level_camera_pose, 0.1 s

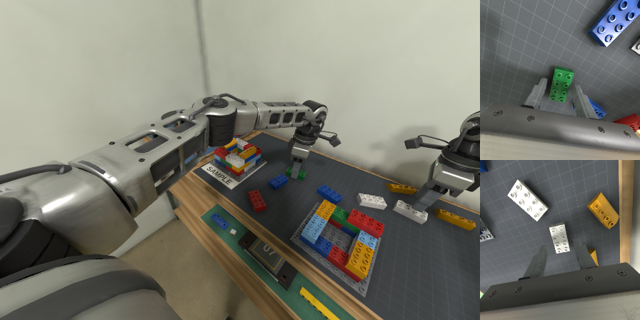R 479 336 278, 1 100 0, 74 -1 67, 48. L 203 370 442, 0 100 0, -49 0 -87, 48. Base. Camera 407, 0 59 81, 100 0 0
R620584319501600500574499567048 L551592361500600500451500413048 B500500500

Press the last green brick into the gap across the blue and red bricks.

L551594361500600500451500413048
